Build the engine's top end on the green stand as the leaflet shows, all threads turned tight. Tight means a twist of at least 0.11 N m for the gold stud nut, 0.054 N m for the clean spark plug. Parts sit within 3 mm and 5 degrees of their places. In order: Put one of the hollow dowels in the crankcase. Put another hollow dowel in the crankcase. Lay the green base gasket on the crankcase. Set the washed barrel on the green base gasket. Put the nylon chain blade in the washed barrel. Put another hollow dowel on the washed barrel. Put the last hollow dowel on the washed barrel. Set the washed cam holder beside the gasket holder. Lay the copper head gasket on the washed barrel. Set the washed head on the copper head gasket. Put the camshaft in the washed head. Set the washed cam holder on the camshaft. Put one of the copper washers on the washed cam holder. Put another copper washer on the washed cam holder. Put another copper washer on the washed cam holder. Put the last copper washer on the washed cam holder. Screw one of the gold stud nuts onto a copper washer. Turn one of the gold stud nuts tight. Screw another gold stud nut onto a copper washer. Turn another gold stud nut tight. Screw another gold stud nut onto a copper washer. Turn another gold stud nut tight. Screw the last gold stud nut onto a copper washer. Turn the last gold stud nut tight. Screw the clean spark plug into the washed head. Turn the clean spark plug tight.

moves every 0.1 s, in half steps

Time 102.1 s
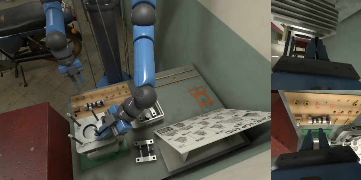C557 R429643345522590464585500552020e389583441 L463628279430559460550500413010e505573380

L499504502500506500500
L499504502500508500500
hold
hold
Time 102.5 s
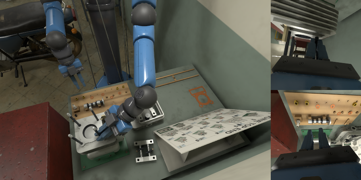C557 R429643345522590464585500552020e389583441 L463628279429559462547500412010e505572378

hold
L499510502501508498500
L499514502501512498500
L500516500503496499500
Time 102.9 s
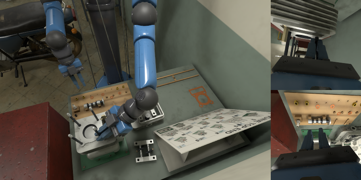C557 R429642346522590464585500552020e389583441 L463628279427558465543500410010e505569375

L500518500503480499500
L500520500501488498500
L499520502501506498500
L499520502503516497500
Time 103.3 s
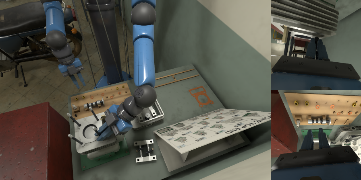C557 R429642346523590463585500552020e389583441 L463628279429558460548499412010e505571378

L499518502503516497500
L499512502503504497500
L500504500503490497500
L500502500501490498500
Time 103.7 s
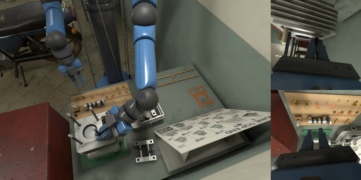C557 R429643345522590464585500552020e389583441 L463628279427558465544500410010e505571376

hold
hold
L499500502500498500510
L499500502500498500507
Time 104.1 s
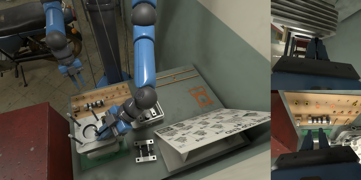C557 R429643345522590464585500552020e389583441 L463628279428559462547500412010e505572378

hold
hold
hold
hold
